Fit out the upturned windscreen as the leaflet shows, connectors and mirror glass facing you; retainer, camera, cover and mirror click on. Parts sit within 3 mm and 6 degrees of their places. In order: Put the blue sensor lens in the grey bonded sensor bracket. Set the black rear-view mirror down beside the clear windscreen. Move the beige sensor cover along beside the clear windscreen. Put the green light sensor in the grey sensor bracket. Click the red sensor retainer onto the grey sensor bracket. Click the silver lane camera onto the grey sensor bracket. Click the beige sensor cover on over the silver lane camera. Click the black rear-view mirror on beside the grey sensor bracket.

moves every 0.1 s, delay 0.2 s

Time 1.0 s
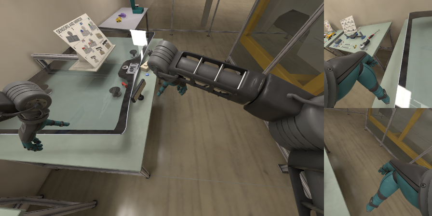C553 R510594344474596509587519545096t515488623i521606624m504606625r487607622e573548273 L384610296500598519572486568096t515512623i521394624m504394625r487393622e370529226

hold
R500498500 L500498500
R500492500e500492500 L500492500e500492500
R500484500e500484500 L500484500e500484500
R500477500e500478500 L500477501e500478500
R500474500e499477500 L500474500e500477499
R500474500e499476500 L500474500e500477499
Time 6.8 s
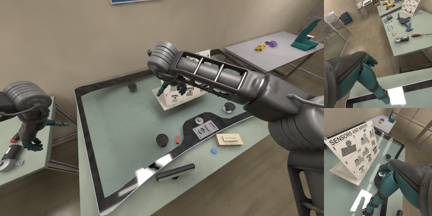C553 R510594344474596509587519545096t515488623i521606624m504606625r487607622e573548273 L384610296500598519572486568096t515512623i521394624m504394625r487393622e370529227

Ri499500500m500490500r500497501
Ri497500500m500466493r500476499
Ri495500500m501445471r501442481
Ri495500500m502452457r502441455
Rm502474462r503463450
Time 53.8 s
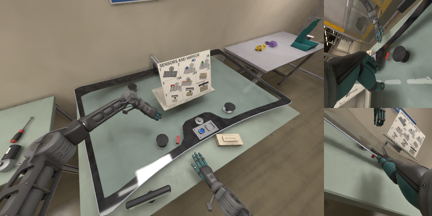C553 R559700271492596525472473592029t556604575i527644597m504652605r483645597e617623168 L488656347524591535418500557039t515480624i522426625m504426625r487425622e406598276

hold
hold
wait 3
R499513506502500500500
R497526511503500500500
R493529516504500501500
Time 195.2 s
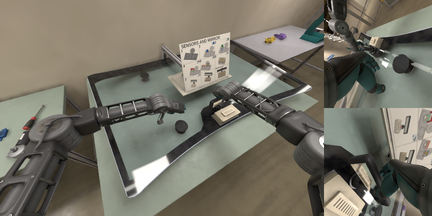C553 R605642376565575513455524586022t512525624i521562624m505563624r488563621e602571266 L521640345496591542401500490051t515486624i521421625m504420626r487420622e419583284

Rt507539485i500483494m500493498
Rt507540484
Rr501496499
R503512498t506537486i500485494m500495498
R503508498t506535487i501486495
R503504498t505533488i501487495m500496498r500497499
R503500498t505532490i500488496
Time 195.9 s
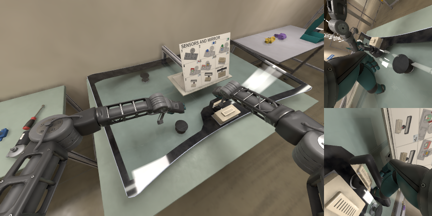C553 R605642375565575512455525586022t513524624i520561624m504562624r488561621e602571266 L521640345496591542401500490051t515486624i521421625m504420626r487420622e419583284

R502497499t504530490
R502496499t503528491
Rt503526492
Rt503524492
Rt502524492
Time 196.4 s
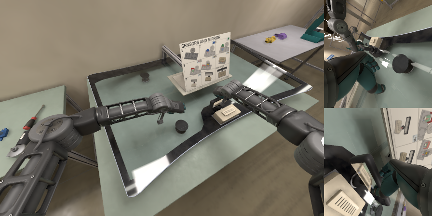C553 R606641375564576512454525585022t514527624i520565625m504565624r487564622e603571265 L521640345496591542401500490051t515486624i521421625m504420626r487420622e419583285

hold
Rt502523493
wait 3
R502498501t501519494i500488496m500494498r501495499
Rt500507498i500495498m500498499r500498499
Rt500499500i500501500m500501500r500501500
Rt500497500i500503500m500503500r500503500
Rt500496500i500505500m500505500r500505500
Rt500493500i500508500m500509500r500507499
Rt500495500m500506500r500508500
Ri500503500r500505500
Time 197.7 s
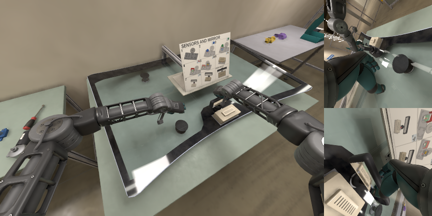C553 R606640375565575512454525585031t514523624i520569625m504569625r488568622e603571265 L521640345496591542401500490051t515486624i521421625m504420626r487420622e419583284

R499499500t501500500
R499490500
R499478499
R498472492
R497472482e518478486
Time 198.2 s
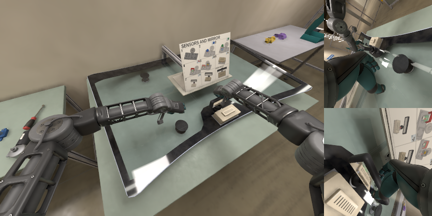C553 R606638375564575512454525585039t515520624i520574625m504574625r488574622e604569265 L521640345496591542401500490051t515486624i521421625m504420626r487420622e419583285

R494478467m500500501e526476478
R490484456
R488488450
R488489452
R492493469
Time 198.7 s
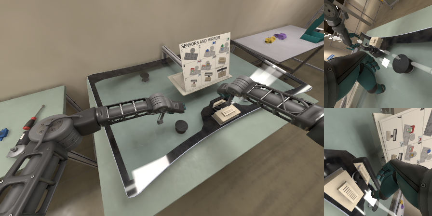C553 R602626360564575513454525585039t515520624i520574625m504574625r488574622e618559252 L521640345496591542401500490051t515486624i521421625m504420626r487420622e419583285

R497498488
hold
hold
hold
hold
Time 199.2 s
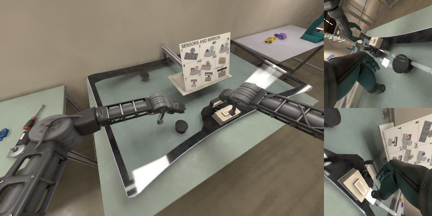C553 R600623349564575513454525585039t515520624i520574625m504574626r488574622e622558247 L521640345496591542401500490051t515486624i521421625m504420626r487420622e419583284

R500500500
hold
hold
hold
hold
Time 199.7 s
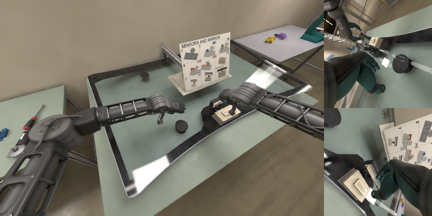C553 R599623349564576512454525585039t515520624i520574625m504574626r488574622e622558247 L521640345496591542401500490051t515486624i521421625m504420626r487420622e419583285

hold
hold
hold
hold
hold
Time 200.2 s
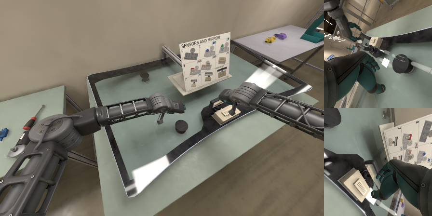C553 R600623349564576512454525585039t515520624i520574625m504574626r488574622e622558247 L521640345496591542401500490051t515486624i521421625m504420626r487420622e419583285

done
